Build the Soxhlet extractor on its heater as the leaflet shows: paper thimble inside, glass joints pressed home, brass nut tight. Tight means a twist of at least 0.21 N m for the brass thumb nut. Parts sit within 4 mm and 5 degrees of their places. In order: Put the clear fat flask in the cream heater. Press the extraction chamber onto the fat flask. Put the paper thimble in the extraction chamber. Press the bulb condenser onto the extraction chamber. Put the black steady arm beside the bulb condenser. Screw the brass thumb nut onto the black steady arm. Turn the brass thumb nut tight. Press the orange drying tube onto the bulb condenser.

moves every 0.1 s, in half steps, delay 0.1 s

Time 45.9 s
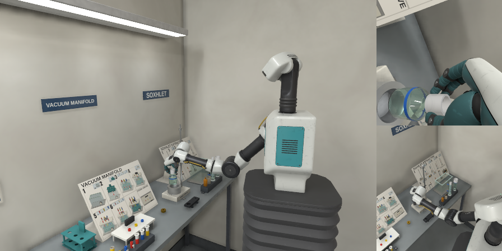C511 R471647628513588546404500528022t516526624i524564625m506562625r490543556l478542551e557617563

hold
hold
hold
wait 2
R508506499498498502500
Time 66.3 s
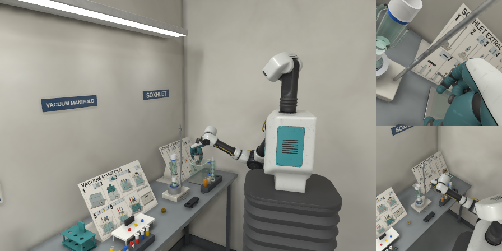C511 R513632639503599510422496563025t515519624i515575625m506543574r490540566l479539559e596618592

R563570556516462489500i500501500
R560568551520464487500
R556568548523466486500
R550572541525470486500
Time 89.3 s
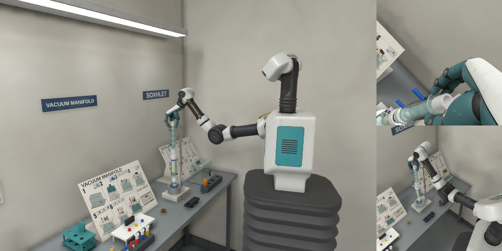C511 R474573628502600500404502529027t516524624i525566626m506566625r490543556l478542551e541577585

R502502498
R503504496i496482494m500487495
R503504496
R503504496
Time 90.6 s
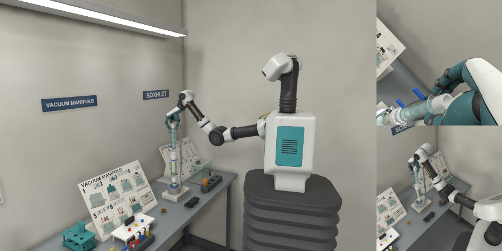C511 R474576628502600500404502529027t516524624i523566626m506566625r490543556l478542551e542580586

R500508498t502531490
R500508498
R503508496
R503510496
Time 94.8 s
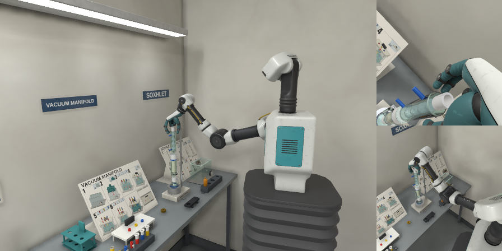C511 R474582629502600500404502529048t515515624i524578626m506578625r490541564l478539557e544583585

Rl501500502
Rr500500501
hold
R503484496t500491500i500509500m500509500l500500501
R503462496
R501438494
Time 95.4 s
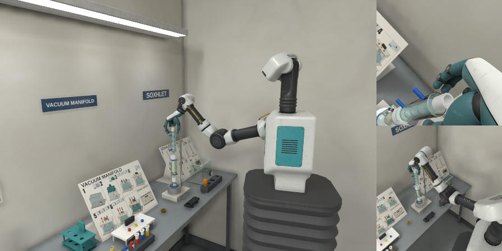C511 R474581629502600500404502529052t515514624i524580626m506580625r490541566l479539559e544583585

R500422490
R498434467502498502500
R496466430503498505500
R499510402505496505500
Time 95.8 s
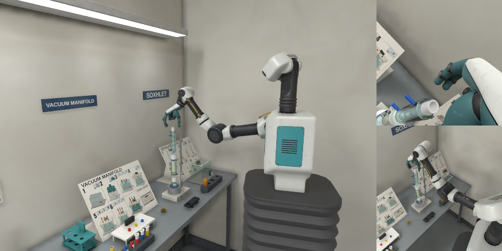C511 R473570627502600500404502529065t515507624i524587626m506587625r490541566l479539560e540575584

R506546395
R518574410504500503500
R527592428
R535604451500506500500
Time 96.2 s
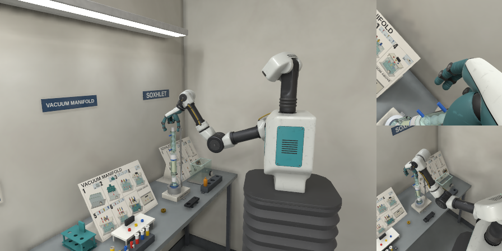C511 R474576609499600503404498528065t515507624i524587626m506587625r490541566l479539560e540589574

R539610472498508500500
R543614485498510500500
R545614496498510500500
R547614500498510498500
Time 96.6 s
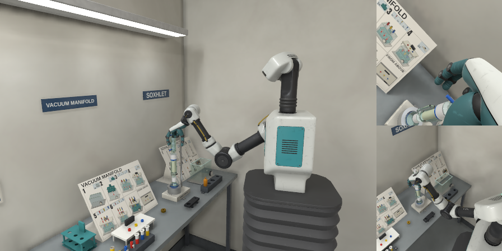C511 R481600603498600503406497533065t515507624i524587626m506587625r490541566l479539560e554612568

R546612504498512498500
R548614506498512500500
R548614506498512500500
R548612506498510500500
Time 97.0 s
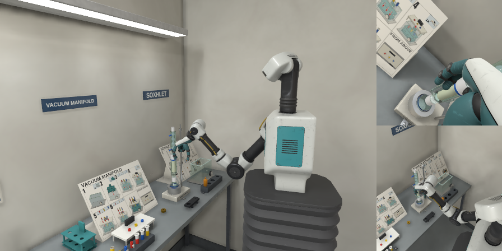C511 R490622604499600501408499540065t515507624i524587626m506587625r490541566l479539560e571624568

R545612508500510500500
R545614508500510500500
R545614508500512500500
R543614508500510500500
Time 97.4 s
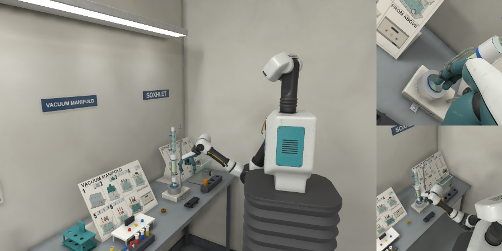C511 R497641606499600501411499545065t515507624i524587626m506587625r490541566l479539560e584630566

R541616507500510500500
R535612506500508500500
R526604503
R514584500500504500500
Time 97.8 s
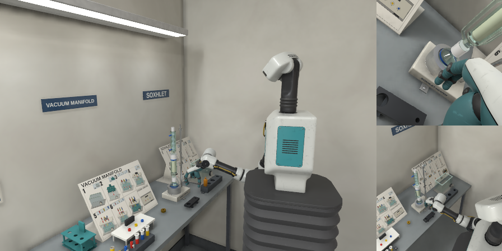C511 R505663607500600500414500551065t515507624i524587626m506587625r490541566l479539560e597634563

R506564499
R502538498
R500518498
hold
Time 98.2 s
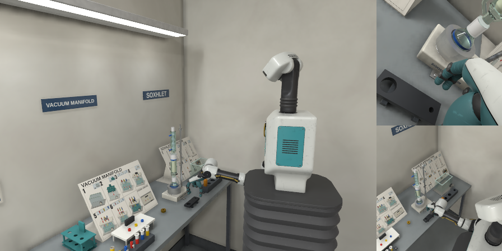C511 R507677608500600500415500552065t515507624i524587626m506587625r490541566l479539560e600635561

hold
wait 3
R498496498
R498498500
R498498500
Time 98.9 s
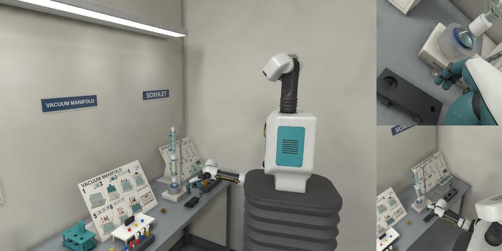C511 R507677608500600500415500552065t515507624i524587626m506587625r490541566l479539560e600635561

hold
hold
hold
R500514498500498500500t500506500i500497500m500495500
R502530500
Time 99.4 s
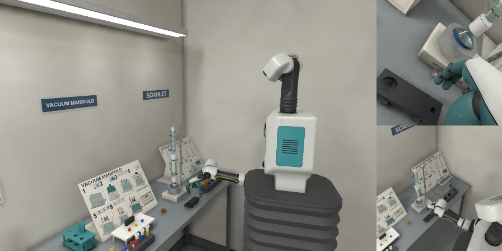C511 R507677608500600500415500552065t515507624i524587626m506587625r490541566l479539560e600635561

R502538500t500506500i500496500m500495500
R502532498t500504500i500496500m500495500
R500518498t500504500i500496500m500495500
Rt500504500i500496500m500495500
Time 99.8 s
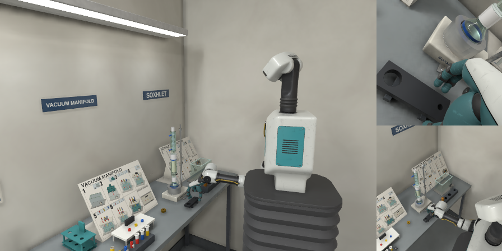C511 R507684608500600500414500552050t515514624i524581626m506579625r490541566l479539560e600635560

Rt500504500i500495500m500495500
Rt500504500i500495500m500495500
Rt500504500i500494500m500495500
Rt500504500i500494500m500495500
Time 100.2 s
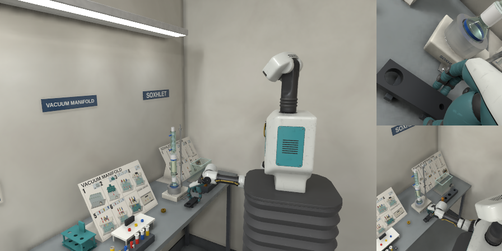C511 R507684608500600500414500552040t515519624i524575626m506573625r490541566l479539560e599635560

Rt500504500i500494500m500498500
Rt500499500i500493500m500500499
Rt500506499i499496499m500496499
Rt501518496i499492497m500491497r500500497l500500498
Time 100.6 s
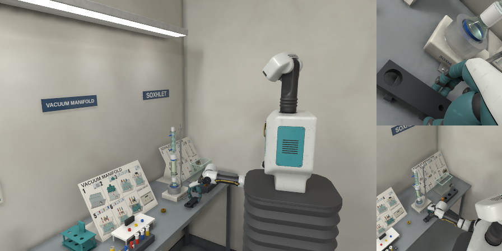C511 R507684608500600500414500552037t515519625i524571626m506571625r490541566l479539560e599635560

Rt502529492i498487496m500487496l501500497
Rt502529491i498485496m499486495r500500497
Ri498484496m499485495r500500497l501501497
Rt502528492r500500497
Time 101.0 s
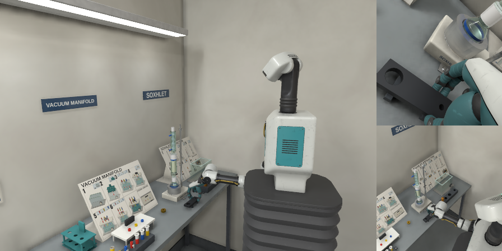C511 R507685608500600500414500552034t515522624i524571625m506571625r490541563l479539557e599635560

Rr500500497l500500498
R500484498r500500497l500500498
R500460498
R498426502r500501497l500501498
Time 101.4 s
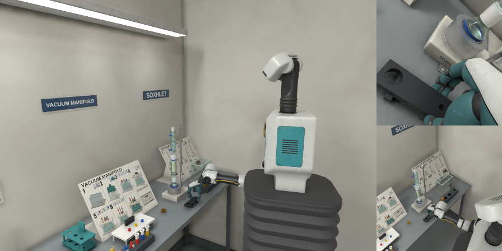C511 R507683608500600500414500552034t515521624i524571625m506570625r490541559l479540554e599635560

R495400507500498500500
R492382513
R491374517500498500500r499501499l500501499
R489372518
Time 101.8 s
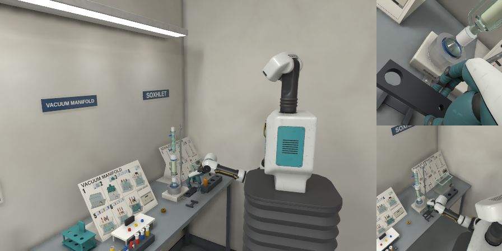C511 R506662611499600500414499551034t515521624i524571625m506570625r490542557l478541552e598633567

R488374520500498502500
R488374522
R490376523502498502500
R490376521
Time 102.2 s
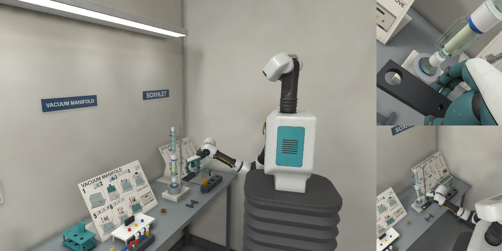C511 R504642614499600500413499550034t515521624i524571625m506570625r490542556l478542551e595629575

R488376520500498502500
R488374522500496502500
R488374522
R488376522502498502500
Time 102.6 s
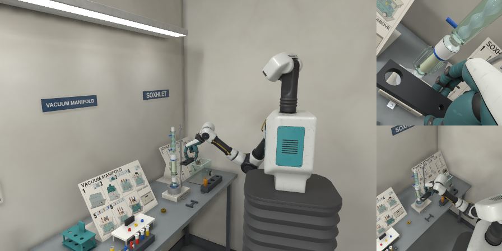C511 R502620619497600501413497549034t515521624i524571625m506570625r490542556l478542551e587621585

R488376522499498504500
R486376524499498504500
R484376524499496506500
R479376525499496506500
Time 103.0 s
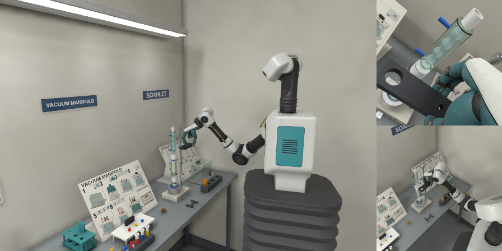C511 R499597624495600501412496547034t515521624i524571625m506570625r490542556l478542551e576610594

R475378526499496506500
R469382529
R462388534497498504500
R456396545498500500500
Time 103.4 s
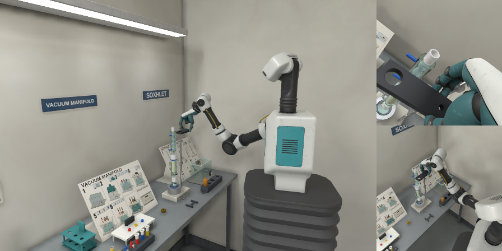C511 R493573631492600499411493545034t515521624i524571625m506570625r490542556l478542551e558591596

R454412555497504495500
R455442559497506491500
R462482554497506491500
R475516540499506494500
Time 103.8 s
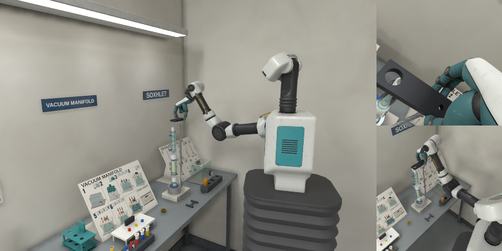C511 R485562641497600496412499547034t515521624i524571625m506570625r490542556l478542551e546571594

R488534522
R497532506
R502518498502500500500
hold
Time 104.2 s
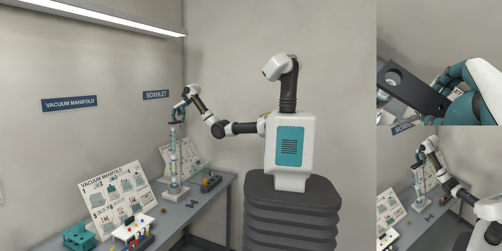C511 R483567645498600496413500549034t515521624i524571625m506570625r490542556l478542551e547572594

hold
R501496496
hold
hold
hold
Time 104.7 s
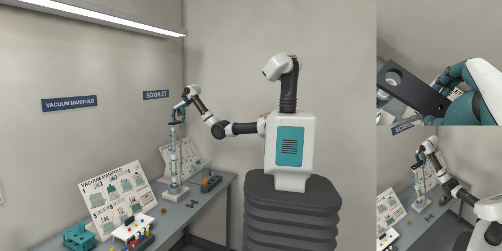C511 R483567645498600496413500549034t515521624i524571625m506570625r490542556l478542551e547572594

hold
R505496495
hold
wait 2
R503500496502500500500
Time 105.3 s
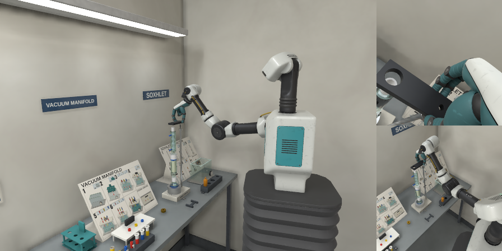C511 R483567644498600496413500549034t515521624i524571625m506570625r490542556l478542551e547573594

R503506496504500499500
R503506496
hold
hold
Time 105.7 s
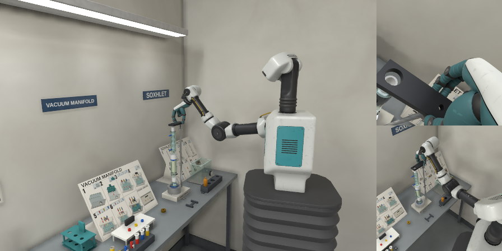C511 R483569644499600498413500549034t515521624i524571625m506570625r490542556l478542551e547574594

R503496494
R503498496
R503502496
R502506498
R503508496t501528491i499485496r500501499
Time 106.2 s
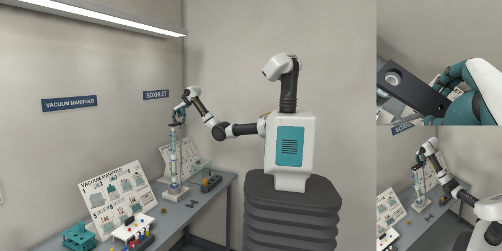C511 R483570644499600498413500549034t515521624i524571625m506570625r490542556l478542551e547575594

R503508496
R503508496
R503508496
R503508496
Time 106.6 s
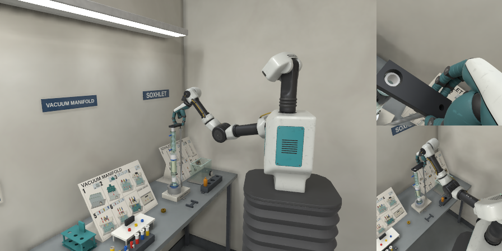C511 R483572644499600498413500549034t514521624i524570625m506570625r490543556l478542551e548577594

R503508496502498500500
R503510496
R503510496
R503510496500498500500
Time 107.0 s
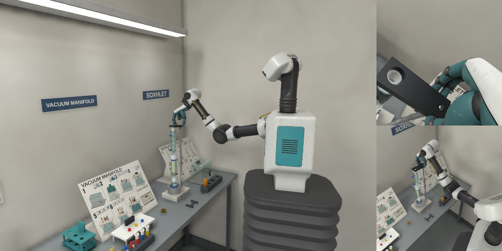C511 R484574644498600499412499548034t514521624i524570625m506571625r490543556l478542551e549579594

R501510496
R503508496500496500500
R503508496
R502506498t503528491m500485494
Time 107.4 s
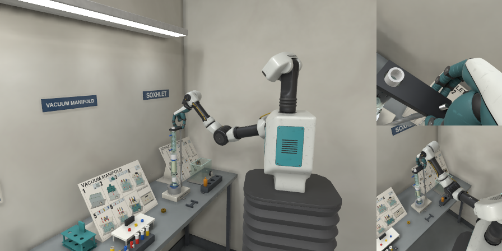C511 R484577644499600499411499546034t514521624i524570625m506571625r490543556l478542551e550581595

R501504496
hold
R501496496
hold
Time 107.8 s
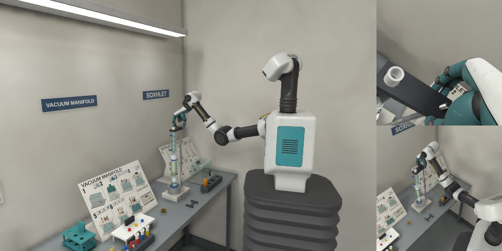C511 R484577645498600499411499546034t515521624i524570625m507570625r490543556l478542551e551581595

Rt504529492
hold
R503496496
hold
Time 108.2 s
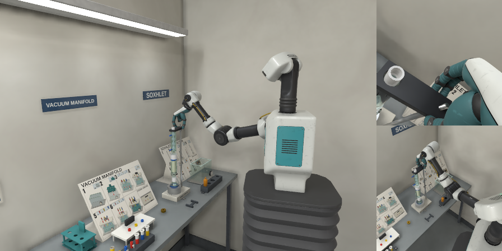C511 R484577645499600499411499546034t516521624i525570625m507570625r490543556l478542551e550581594

Rt502519496i498491498m499490497
Rt500505499i500498499m500498499
R503496496500502500500t500499500i500502500m500502500
Rt500497500i500503500m500504500
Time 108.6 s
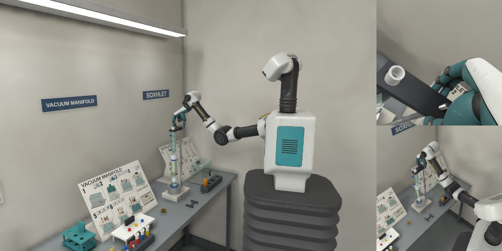C511 R484577645499600499412499547037t516519624i525572625m507571625r490543556l478542551e550581595

Rt500494500i500506500m500506500r500500501l500500501
Rt499492500i500509500m500509500r500499504l501498503
Rt499495500i500506500m500506500l500499503
Rt500499500r500498506l501498505
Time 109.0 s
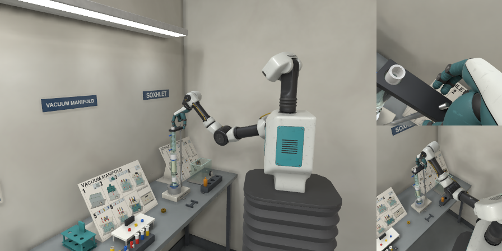C511 R484577645499600498412500547051t515513624i524579625m507579625r490542558l478541553e550581594

R501478494t500499500i499502500m500502500r500500504l500500503
R499456492r500500503l500500503
R487436471502496502500r500500502l500500502
R470432442504492503500r500500502
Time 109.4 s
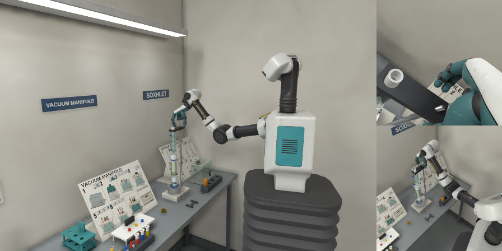C511 R483573644499600499412499547055t515512624i523582625m507582625r490541563l478540557e549579594

R455448411504486501500
R447472395504484499500r500500501l501500501
R446504391504484499500r500499501
R450530394504486499500l501499501
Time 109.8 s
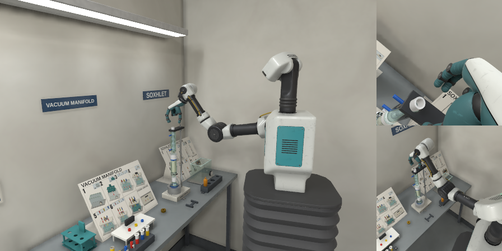C511 R473566626498600501408498538055t515511624i523582625m507582625r490541565l479540559e539575583

R460556402504486499500
R467574411502486498500
R475588423502486498500
R478598429502488498500
